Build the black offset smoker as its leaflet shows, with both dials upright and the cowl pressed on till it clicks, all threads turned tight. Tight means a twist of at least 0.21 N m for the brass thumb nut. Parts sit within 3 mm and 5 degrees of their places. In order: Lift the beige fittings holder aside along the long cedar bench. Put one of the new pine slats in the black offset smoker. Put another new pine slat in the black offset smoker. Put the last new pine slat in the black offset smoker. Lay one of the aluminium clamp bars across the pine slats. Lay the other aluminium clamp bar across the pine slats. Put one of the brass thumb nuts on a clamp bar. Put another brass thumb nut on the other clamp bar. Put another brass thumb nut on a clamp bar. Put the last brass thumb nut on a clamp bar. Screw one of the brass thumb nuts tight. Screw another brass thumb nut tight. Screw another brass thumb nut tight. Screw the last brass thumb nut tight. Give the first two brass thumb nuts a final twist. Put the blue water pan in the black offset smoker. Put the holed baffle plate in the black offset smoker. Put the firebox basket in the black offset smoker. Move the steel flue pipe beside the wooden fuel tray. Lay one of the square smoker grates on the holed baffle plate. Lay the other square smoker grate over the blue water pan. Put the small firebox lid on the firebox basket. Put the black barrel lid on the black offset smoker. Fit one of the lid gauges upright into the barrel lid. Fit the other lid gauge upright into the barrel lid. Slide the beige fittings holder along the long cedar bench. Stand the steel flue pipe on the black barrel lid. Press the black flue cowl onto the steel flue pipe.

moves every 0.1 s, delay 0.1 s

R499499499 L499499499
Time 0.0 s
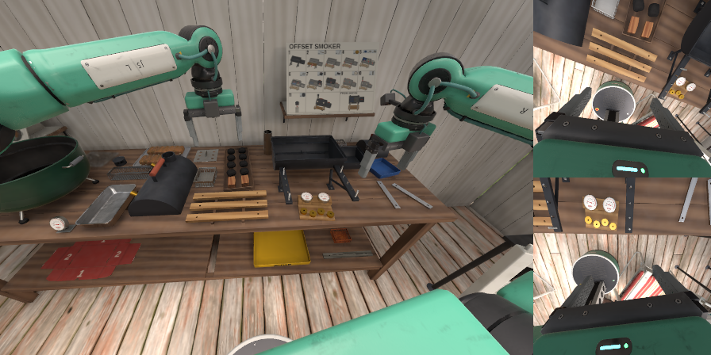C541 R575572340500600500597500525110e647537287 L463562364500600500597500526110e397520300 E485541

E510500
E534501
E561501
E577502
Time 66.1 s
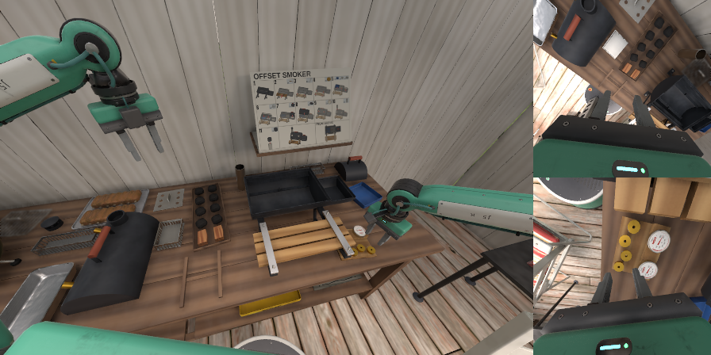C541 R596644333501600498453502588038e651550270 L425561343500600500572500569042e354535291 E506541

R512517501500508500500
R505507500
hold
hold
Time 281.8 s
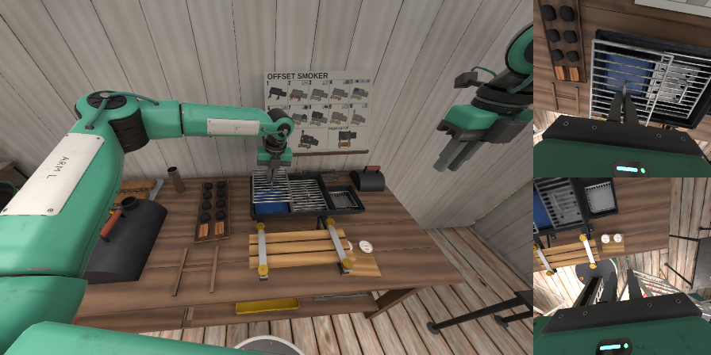C541 R597559325502600500600498507019e653537260 L502608371491600500599509507005e423537336 E506541

hold
hold
L498500499
L498511501
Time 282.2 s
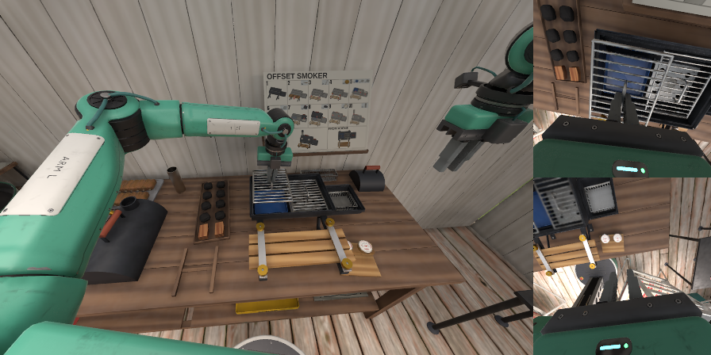C541 R597559325502600500600498507019e652537260 L502608371491600500599509507005e422537336 E506541

L498523504500499499500
L499532504
L498533502
L499526500
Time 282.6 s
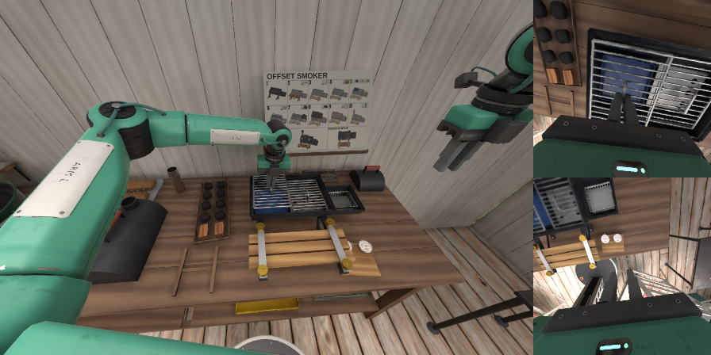C541 R597559325502600500600498507019e652537260 L502619373492600499599508508005e423542337 E506541

L499516499
L499509498
L499506498
R499499499 L499503499
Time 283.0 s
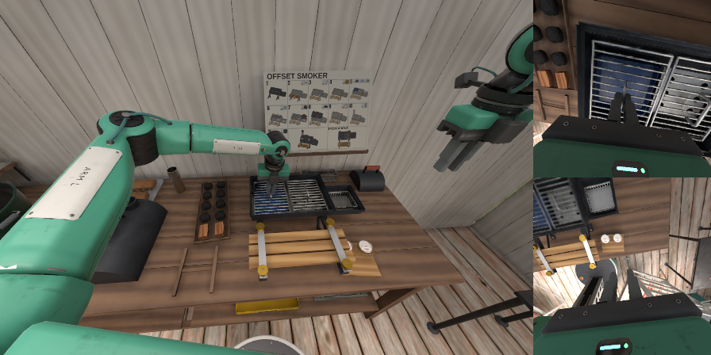C541 R597559325502600500600498507019e652537260 L501627373492600500599508508005e424547338 E506541

hold
hold
hold
L499499499500500500519
hold
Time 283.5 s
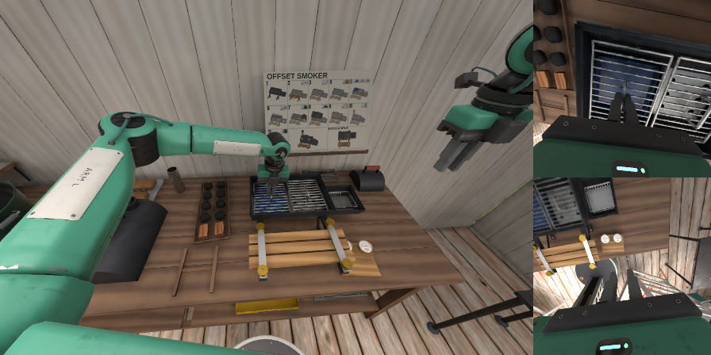C541 R597559325502600500600498507019e652537260 L501627373492600500599508508005e424547338 E506541

hold
hold
R501503504500503501530 L498491499
R504511514500508504500 L498477498
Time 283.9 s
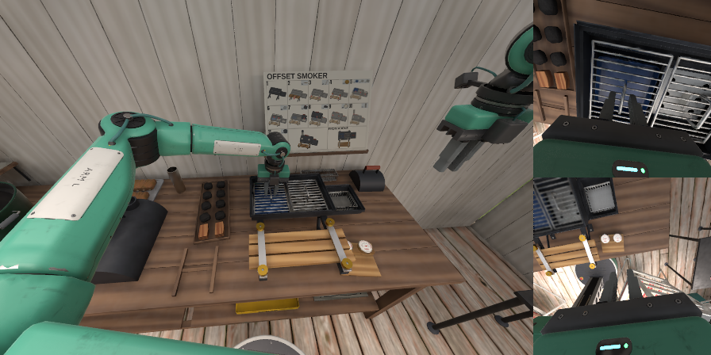C541 R597559325502600500600498507019e652537260 L501627373492600500599508508024e424547338 E506541

R508520525500513506500 L491465495500503499500
R511526533501517508500 L477461490500508499500e474478492
R512528537501519509500 L464461486499510499500e463477488
R512529538502520509500 L458464484499511499500
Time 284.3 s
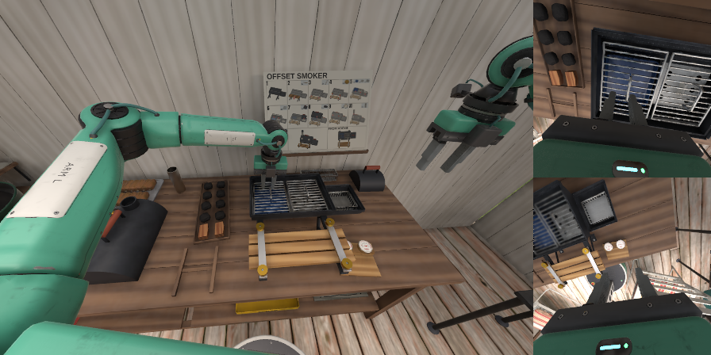C541 R600567335493600500599507489049e652541262 L497615371493600500600507502024e417540336 E506541

R513530539503520509500 L456467483499511498500
R514530540504520509500 L456468482499511499500
R515529540505520508500e497509510 L456468482500511499500
R515529541505520508500 L456468482500511499500
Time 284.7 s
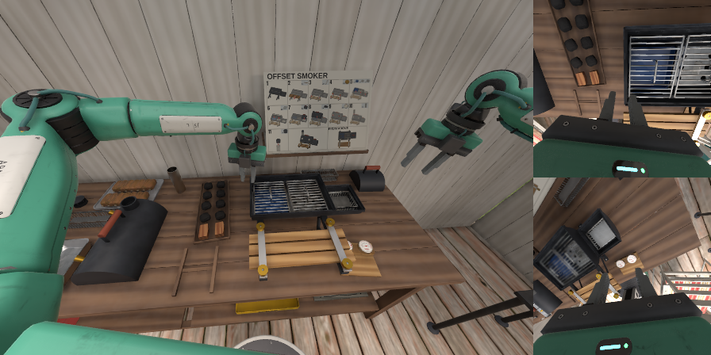C541 R607580352480598507590521462049e652547265 L480600364495600500599505486024e398533328 E506541

R514528541506520508500 L455468482499511499500
R514529541507520507500 L455469483498511499500e463494473
R515529541507520507500 L455469483499511500500e465494471
R515528541508520507500 L456468482499511500500e466497470
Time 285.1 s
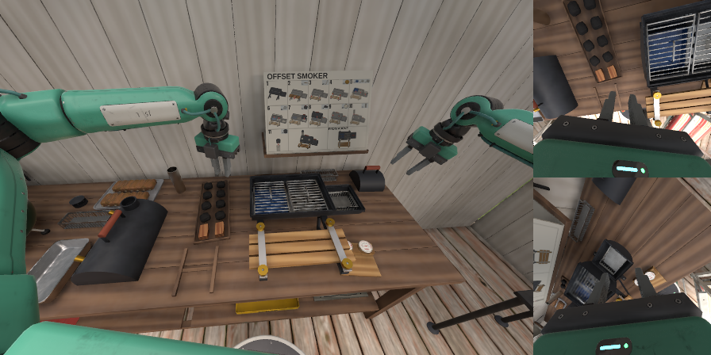C541 R614593370473594521572534439049e651551269 L461587357497600501595503470024e379530316 E506541

R515528542508520506500 L456468482499511499500e468500470
R516528542509520505500 L456468483499511499500e470501470
R516528542509520505500 L456469483499511499500e473502470
R517528541509520505500 L457470483499511500500
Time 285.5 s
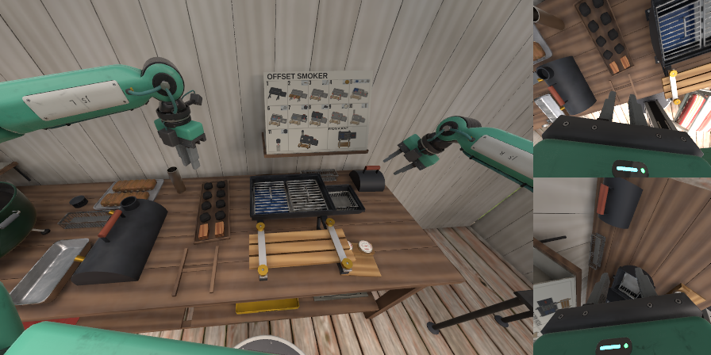C541 R622608390474587541545548425049e648559276 L441572349499600500588501453024e362530299 E506541

R517529541510520504500 L463473485499509500500
R518528541510520503500 L471478488499507500500
R518528541510520502500 L481486492499505500500
R517527540510519501500 L491494496
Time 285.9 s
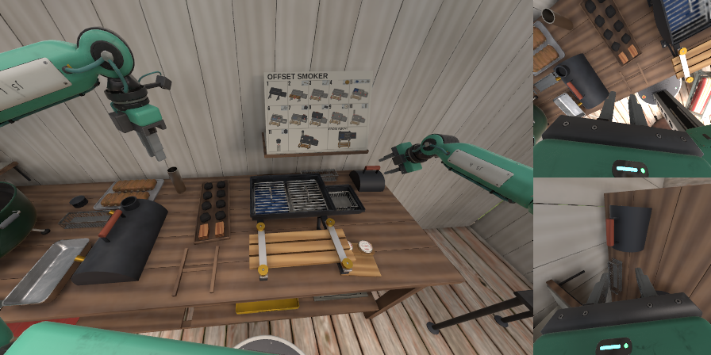C541 R629619406483581556522559422049e644564283 L427563344500600500582500443024e356532291 E506541

R515523535509517501500
R512518527507513501500 L500499499
R507511516505509500500
R503503506
